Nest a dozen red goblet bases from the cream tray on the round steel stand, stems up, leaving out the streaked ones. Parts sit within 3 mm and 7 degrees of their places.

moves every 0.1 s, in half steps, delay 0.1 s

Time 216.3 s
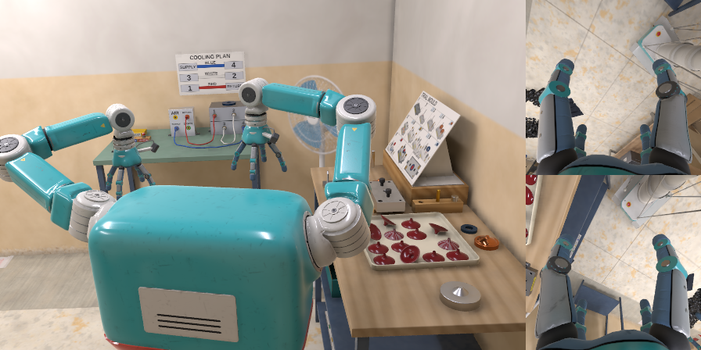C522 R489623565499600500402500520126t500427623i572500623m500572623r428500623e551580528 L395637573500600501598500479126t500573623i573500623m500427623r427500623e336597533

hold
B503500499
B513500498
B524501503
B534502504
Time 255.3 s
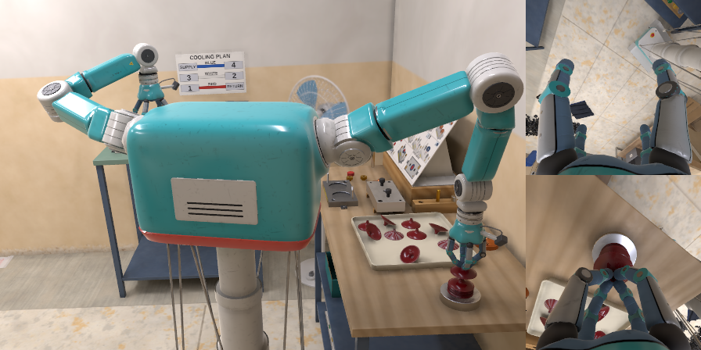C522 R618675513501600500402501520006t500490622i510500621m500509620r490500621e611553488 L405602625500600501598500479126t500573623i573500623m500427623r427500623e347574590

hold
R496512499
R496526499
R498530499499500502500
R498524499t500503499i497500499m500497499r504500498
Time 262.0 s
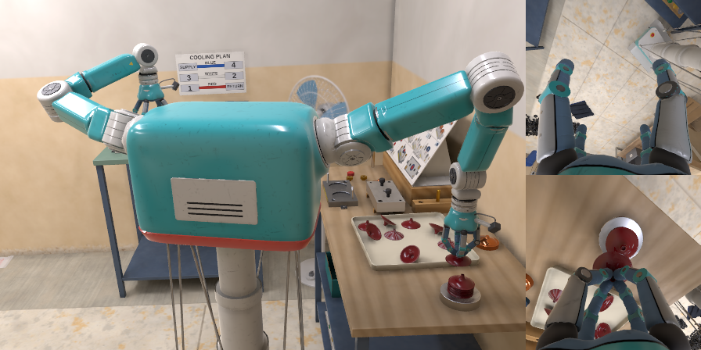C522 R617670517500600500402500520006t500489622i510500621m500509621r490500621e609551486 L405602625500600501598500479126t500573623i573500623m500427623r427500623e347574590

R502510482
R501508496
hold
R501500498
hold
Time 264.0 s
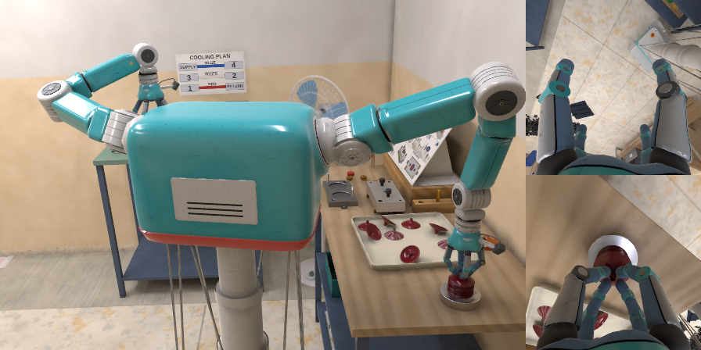C522 R618680513500600500402500520016t500485622i514500622m500514622r486500622e614558490 L405602625500600501598500479126t500573623i573500623m500427623r427500623e347574590

R498466542t500499501i502500501r498500501
R498474582
R500486606
R500496617
R499502619
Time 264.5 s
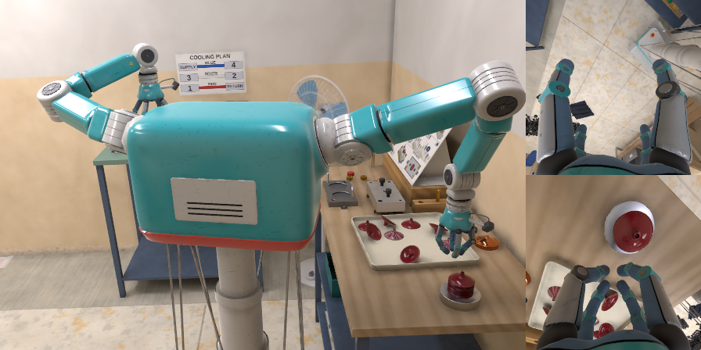C522 R617674535500600499402500520019t500484623i516500623m500516623r484500623e616561493 L405602626500600501598500479126t500573623i573500623m500427623r427500623e347574590

R499504619
R499504619
R499504619
R499506621e514556579
R497506618
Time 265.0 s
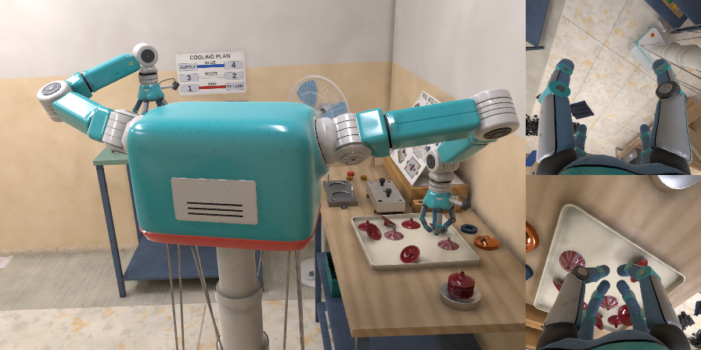C522 R616676568500600499402500520019t500484623i516500623m500516623r484500623e622578511 L405602625500600501598500479126t500573623i573500623m500427623r427500623e347574590

R497504618
R498504616
R500504617
R500508617
R498512610
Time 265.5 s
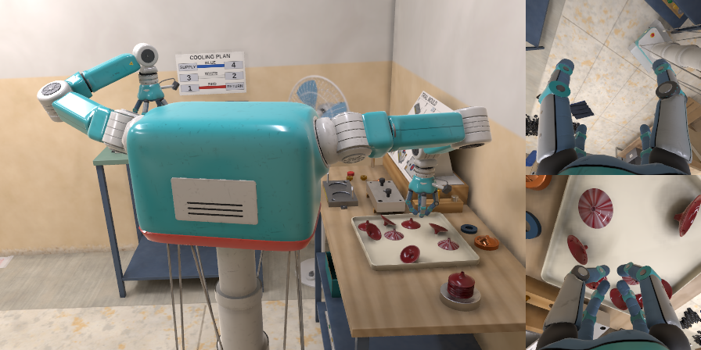C522 R616678601499600499402499520019t500484623i516500623m500516623r484500623e618592537 L405602626500600501598500479126t500573623i573500623m500427623r427500623e347574590

R499514597
R499514566e466524564
R500512534
R502508513
R501504504
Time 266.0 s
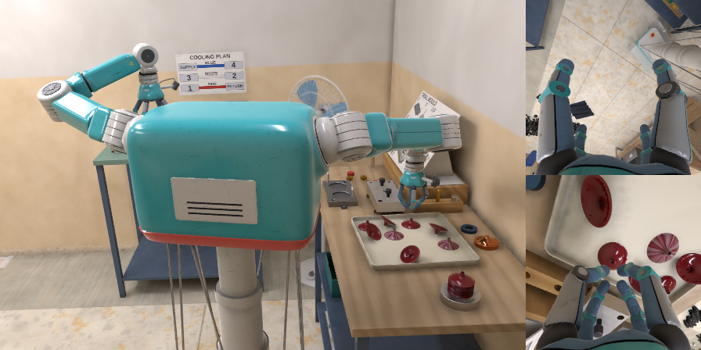C522 R615682617499600499402499520019t500484623i516500623m500516623r484500623e610599551 L405602626500600501598500479126t500573623i573500623m500427623r427500623e347574590

R502500501
hold
hold
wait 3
R499498496
hold
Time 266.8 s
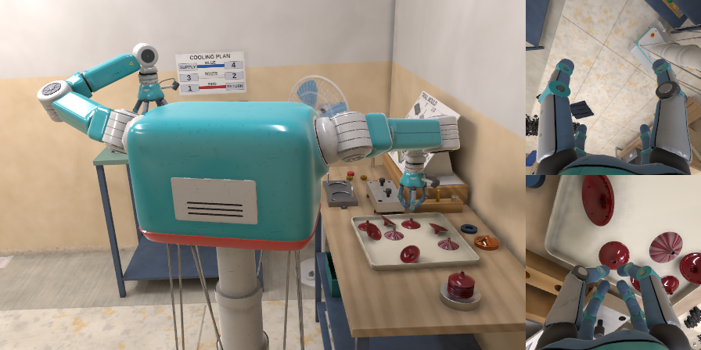C522 R615683618500600500402500520019t500484623i516500623m500516623r484500623e610600552 L405602626500600501598500479126t500573623i573500623m500427623r427500623e347574590

R501496498
hold
hold
R499510497
R499524496
R499540496501500498500
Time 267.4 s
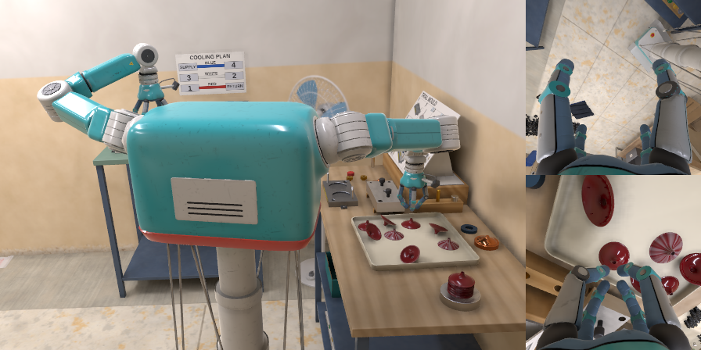C522 R615684617500600500402500520019t500484623i516500623m500516623r484500623e609601552 L405602626500600501598500479126t500573623i573500623m500427623r427500623e347574590

R499550497
R499542496
R501526498t500505500i496500500m500497501r504500500
R501512498i495500500m500496501r505500500
R498504499t500506500i495500500m500495500r505500500
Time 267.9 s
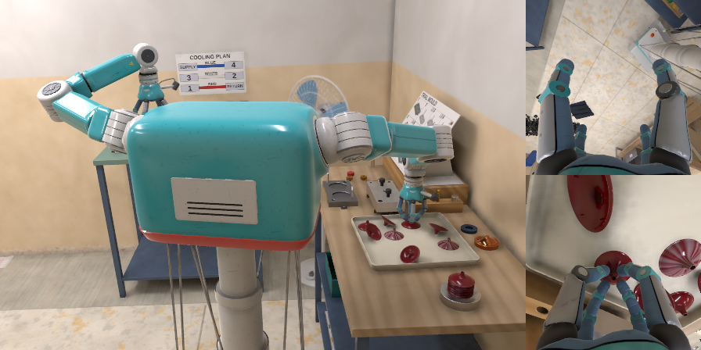C522 R615694617500600500402500520018t500485623i516500623m500516623r484500623e607607553 L405602626500600501598500479126t500573623i573500623m500427623r427500623e347574590

Rt500502498i496500498m500497498r503500498
Rt500505496i491500495m500492495r508500495
Rt500505496m500492495r508500495
hold
R501500498r505500498
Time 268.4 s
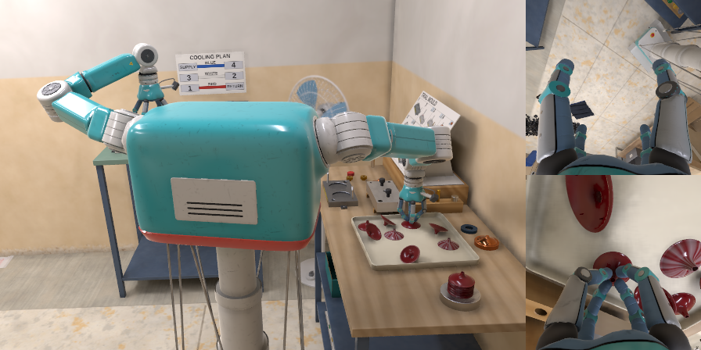C522 R615695617500600500402500520007t500489622i513500622m500510621r489500621e607607554 L405602625500600501598500479126t500573623i573500623m500427623r427500623e347574590

R501484498m500497499
R498464493
R498438470
R499424438
R501434409e549430412
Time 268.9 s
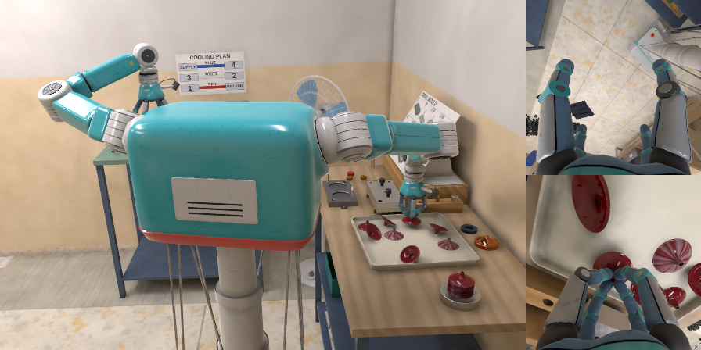C522 R615685613501600500402501520006t500489622i510500621m500509621r490500621e614598545 L405602626500600500598500479126t500573623i573500623m500427623r427500623e347574590

R502456390e541436404
R500470379t500503499m500497498e532442399
R498478376e521446401
R500480377
R501482375
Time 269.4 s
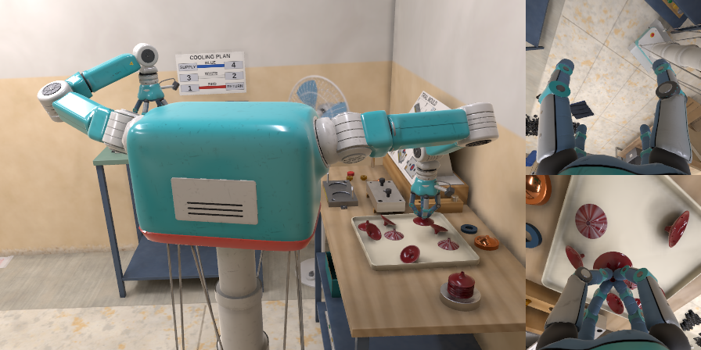C522 R616675582501600500402501520006t500489622i510500621m500509620r490500621e622581518 L405602626500600501598500479126t500573623i573500623m500427623r427500623e347574590

R500484377
R500484377
R500484377
R500482377
R500482377
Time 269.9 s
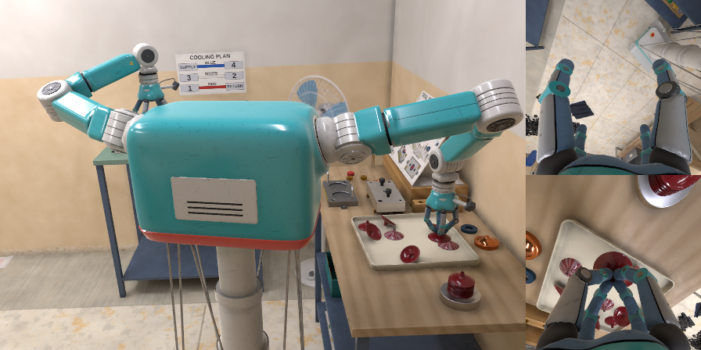C522 R617671548501600500402501520006t500489622i510500621m500509620r490500621e617563496 L405602626500600501598500479126t500573623i573500623m500427623r427500623e347574590

R500486377e460440445
R501490381
R502494394
R502502424
R499510455
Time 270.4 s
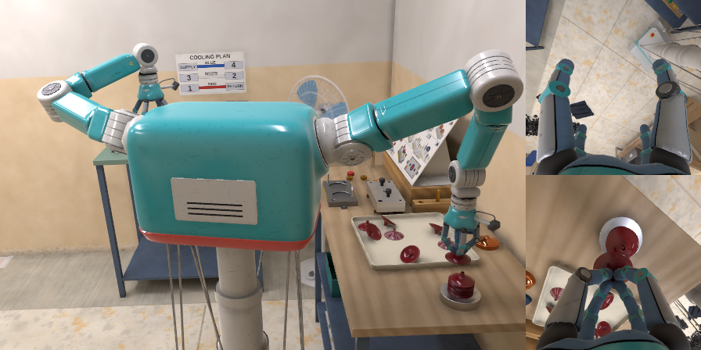C522 R617669517501600500402501520006t500489622i510500621m500509620r490500621e608550485 L405602625500600501598500479126t500573623i573500623m500427623r427500623e347574590

R501510479
R500506494
R500504500
hold
hold
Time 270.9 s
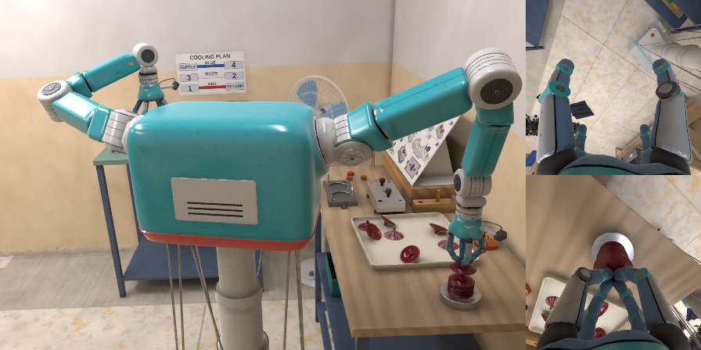C522 R617671513501600500402500520006t500489622i510500621m500509620r490500621e609551486 L405602625500600501598500479126t500573623i573500623m500427623r427500623e347574590

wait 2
Ri497500499
hold
R500498500
Rt500504498i496500498r505500498
hold
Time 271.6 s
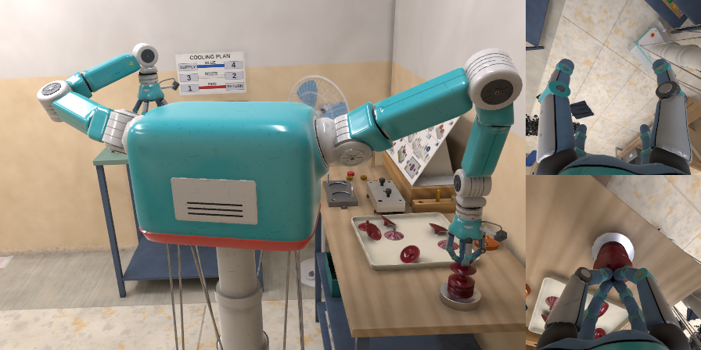C522 R617671513501600500402501520006t500489622i510500621m500509620r490500621e609551486 L405602625500600501598500479126t500573623i573500623m500427623r427500623e347574590

hold
R500512500m500496498
R500526500
R501528498
R501524498t500503498i497500498m500497498r503500498
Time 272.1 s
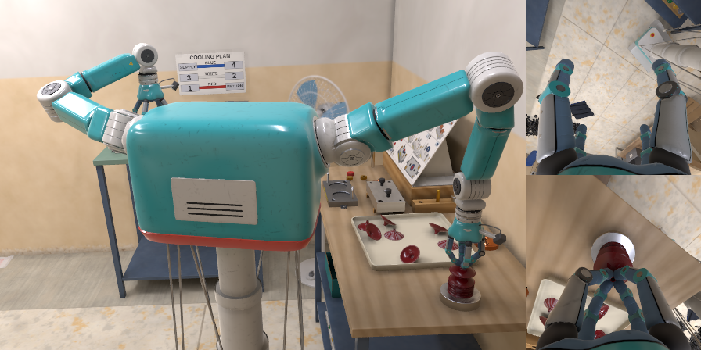C522 R618675513500600500402500520006t500490622i510500621m500509620r491500621e612555488 L405602625500600501598500479126t500573623i573500623m500427623r427500623e347574590

R500514500t500501500i499500500m500499500r501500500
R500506500t500499500i501500500m500501500r499500500
Rt500498500i502500500m500502500r498500500
Rt500497500i503500500m500503500r497500500
hold
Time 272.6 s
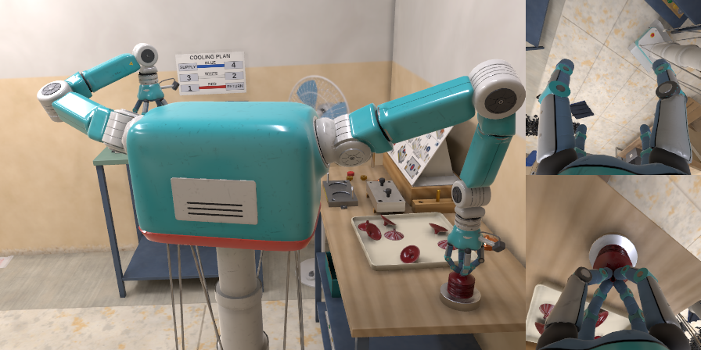C522 R618679513501600500402501520008t500488622i511500621m500510621r490500621e613557489 L405602625500600501598500479126t500573623i573500623m500427623r427500623e347574590

Rt500498500i502500501m500502501r498500501
R500494500t500498500i503500501m500503501r497500501
R500480500t500498501m500504502r497500502
R497466509t500498501i503500501r497500501
R482468544
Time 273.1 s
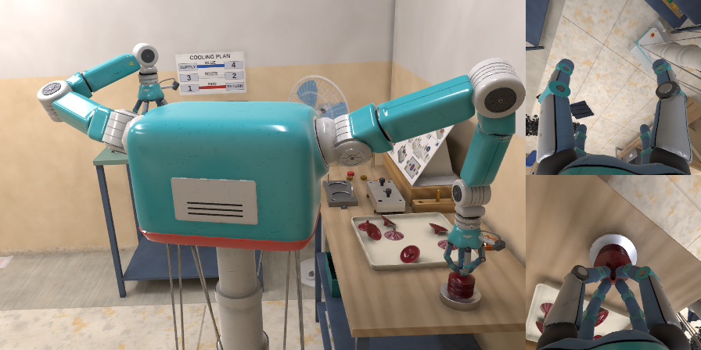C522 R618676513501600500402501520016t500485623i515500622m500514622r485500622e611554488 L406602625500600501598500479126t500573623i573500623m500427623r427500623e347574590

R467476584m500502501
R461488607r499500500
R460498615
R457504618
R455506618
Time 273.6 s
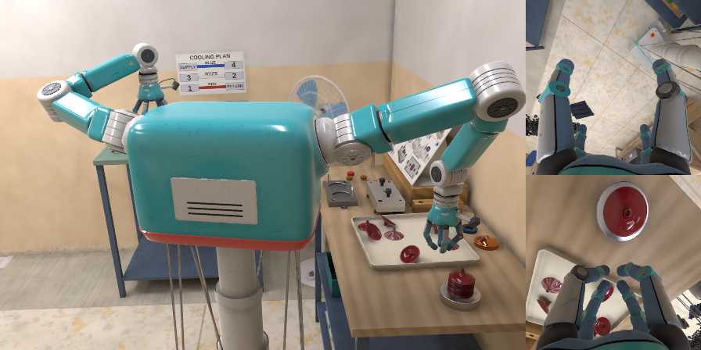C522 R609672535501600500402501520019t500484623i516500623m500516623r484500623e615560493 L405602626500600501598500479126t500573623i573500623m500427623r427500623e347574590

R455508618
R457508618e521566589
R458506617e511564591
R455504618e503562597 Le499496497
R456506614
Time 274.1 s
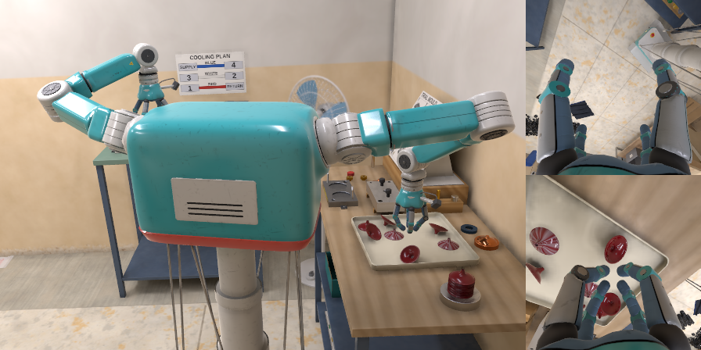C522 R595675571501600500402501520019t500484623i516500623m500517623r484500623e622583520 L405602626500600501598500479126t500573623i573500623m500427623r427500623e347574590

R456506614
R456508614
R456508614
R458512610
R464516600
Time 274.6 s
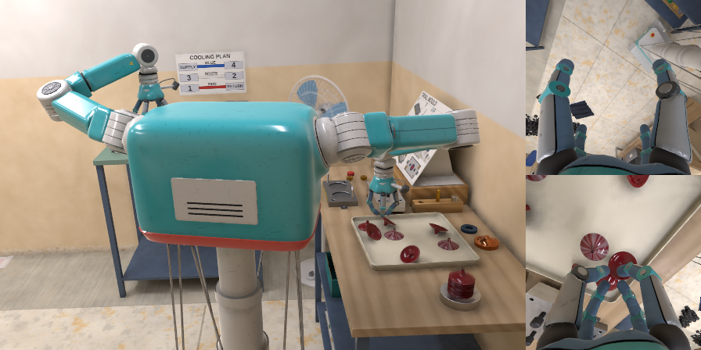C522 R583678603500600499402500520019t500484623i516500623m500517623r484500623e613596547 L405602626500600501598500479126t500573623i573500623m500427623r427500623e347574590

R475516568
R486516533
R495510513
R498504506
Re499494504
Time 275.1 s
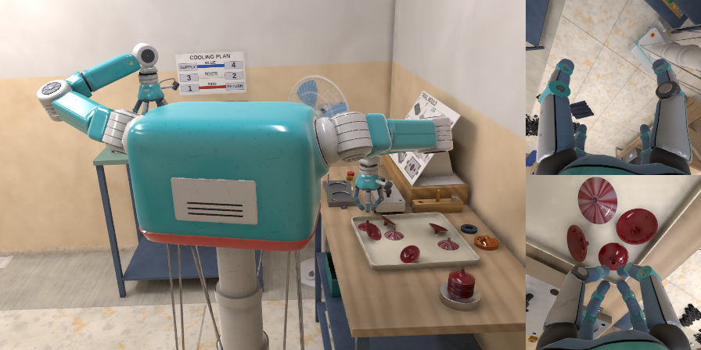C522 R578682616500600500402500520019t500484623i516500623m500517623r484500623e607601556 L405602625500600501598500479126t500573623i573500623m500427623r427500623e347574590

hold
hold
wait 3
R499498497
hold
hold
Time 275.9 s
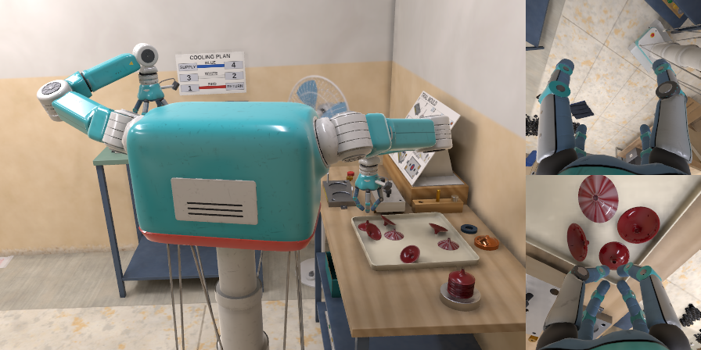C522 R578682616500600500402500520019t500484623i516500623m500517623r484500623e607601556 L405602626500600501598500479126t500573623i573500623m500427623r427500623e347574590

hold
R499510496
R499524496
R499540496
R499550496502500501500
R499542496
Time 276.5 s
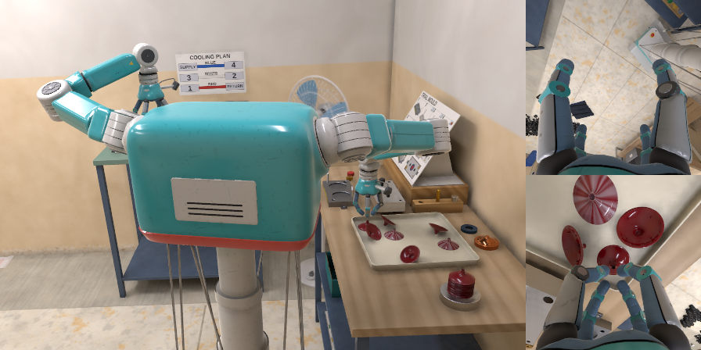C522 R578689616500600500402500520019t500484623i516500623m500517623r484500623e605606556 L405602626500600501598500479126t500573623i573500623m500427623r427500623e347574590

R501526498t500504500i497500500m500496500r503500500
R501514498t500505500i496500500m500495500r504500500
Rt500505500i496500500m500495500
R499502497t500502499i497500499m500497498r502500499
Rt500505496i493500496m500492495r507500496
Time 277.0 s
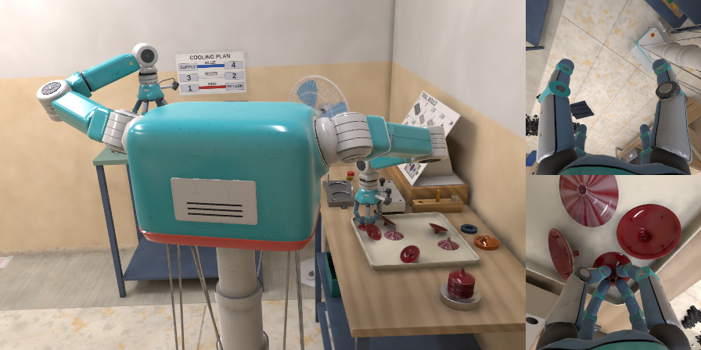C522 R578694616500600501402500520015t500486624i515500624m500515624r485500623e604608557 L405602625500600501598500479126t500573623i573500623m500427623r427500623e347574590

Rt500506496i492500495m500491495r508500496
Rt500505497
R501500498r505500498
R501484498i496500499
R499462496i497500499m500497499
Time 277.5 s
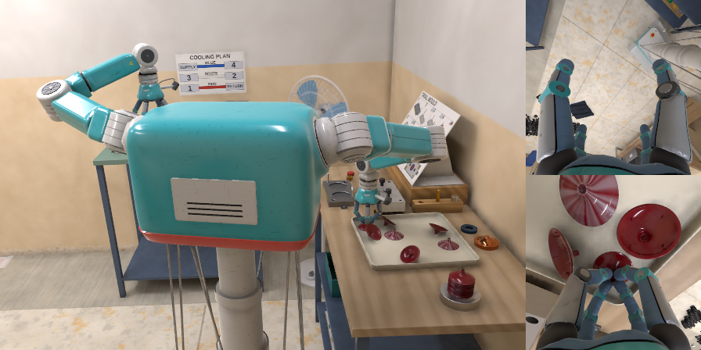C522 R578694615500600500402500520006t500489621i510500620m500509620r490500621e605607556 L405602626500600501598500479126t500573623i573500623m500427623r427500623e347574590

R500426494t500503499i497500499m500497499r504500498
R504406482t500504499i495500498m500496498r505500498
R519420447
R534450408t500504498r504500498e551444419
R540470389m500495497r505500497
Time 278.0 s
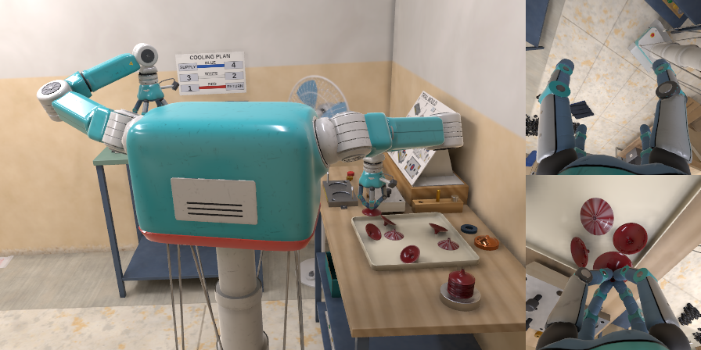C522 R581676608500600501402500520006t500490622i509500621m500509621r490500621e611597550 L405602626500600501598500479126t500573623i573500623m500427623r427500623e347574590

R542480383499502502500t500505497i494500497m500494497r506500497
R542484383t500506497i493500496m500493496r507500496
R542486385
R542486385
R542486383i493500496
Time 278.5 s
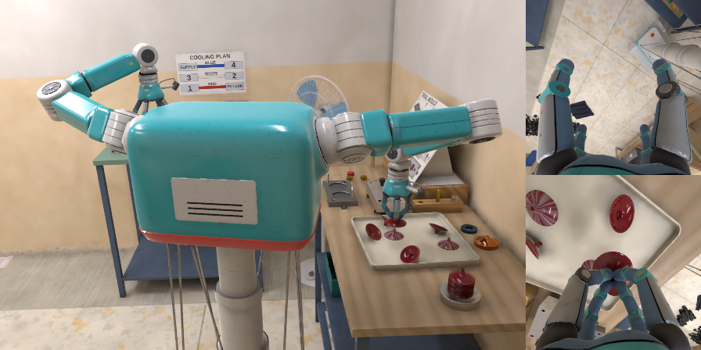C522 R594671573500600501402500521005t500490622i509500620m500508620r490500621e622580517 L405602626500600500598500479126t500573623i573500623m500427623r427500623e347574590

R542486385
R542488385
R542488385
R542486383
R542486383
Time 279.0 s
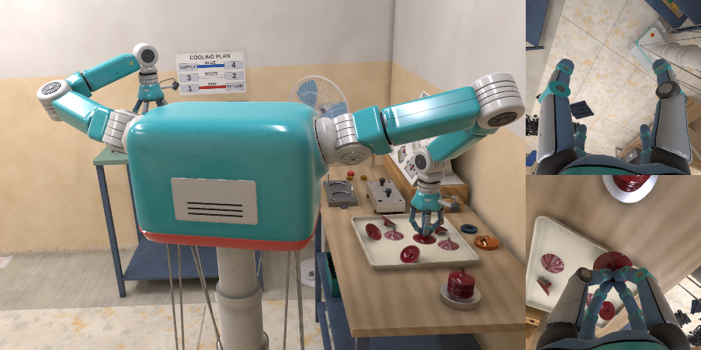C522 R606668542500600501402500521005t500490622i509500620m500508620r490500621e616561493 L405602626500600501598500479126t500573623i573500623m500427623r427500623e347574590

R541488387
R540494389e462454458
R538498401498498499500
R528504429
R515510459
